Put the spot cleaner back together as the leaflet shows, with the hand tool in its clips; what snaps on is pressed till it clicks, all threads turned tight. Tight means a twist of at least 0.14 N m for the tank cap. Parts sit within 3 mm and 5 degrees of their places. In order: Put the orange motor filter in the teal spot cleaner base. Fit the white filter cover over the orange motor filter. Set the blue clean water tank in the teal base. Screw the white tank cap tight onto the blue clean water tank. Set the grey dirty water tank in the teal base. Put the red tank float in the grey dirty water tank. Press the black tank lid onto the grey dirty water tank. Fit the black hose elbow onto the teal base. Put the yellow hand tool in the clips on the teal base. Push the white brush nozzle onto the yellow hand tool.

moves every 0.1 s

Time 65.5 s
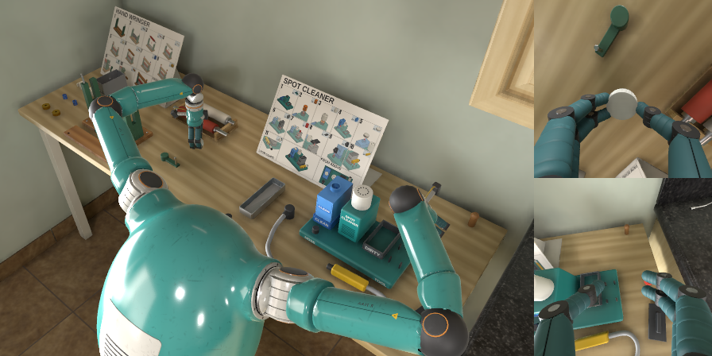C544 R600742466546576545570500428051t500465645i512534646m488534646e574704365 L438783598500600500510500600032t500525645i512475646m488477646e381718551

L543487472500497500500t500470486i500526490m500523491
L543487472
L542488472499498500500t500469485i500527489m500524490e522499510
L542488472499498500500t500468485i500528489m500525490
L543487472500498499500
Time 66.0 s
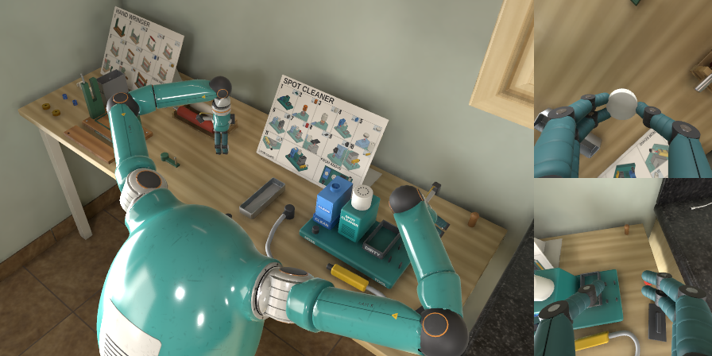C544 R600742466546576545570500428051t500465645i512534646m488534646e574704365 L464776580500600499505501600031t500525644i512475646m488477646e393719557

L542487472500498499500m500526490
L542487472500497500500
L543487472
L542487472500498500500
L542487472500498499500e541496503
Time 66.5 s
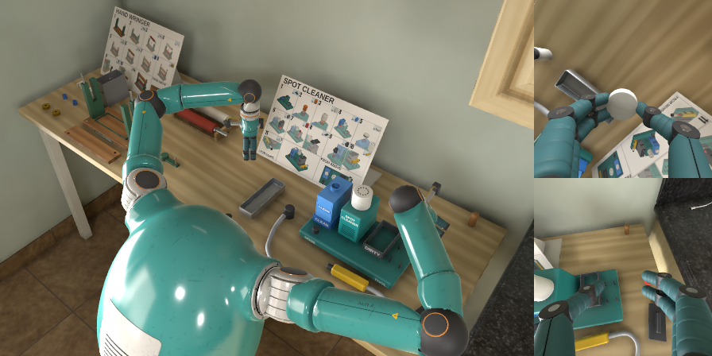C544 R600742466546576545570500428051t500465645i512534646m488534646e574705365 L488768564500600499501501600031t500525644i512475646m488477646e412720561

L543487472499498499500e542493500
L542487472499497500500
L543488471500498500500
L542489472500498499500
L542487472500498499500
